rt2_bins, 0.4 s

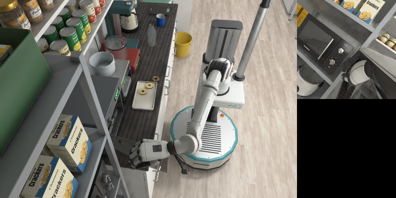R 799 -422 1100, 14 -55 -82, 22 -79 57, 4, tips 21 54 177, 29 79 178, 6 79 178, -17 79 173, -39 82 155. Camera 1243 -240 2177, -62 -14 -77, -17 98 -4

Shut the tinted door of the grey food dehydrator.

0 122 129 128 128 128 128 248 128 128 128 128 128 128 128 128 128 128 128 128 128 128 128
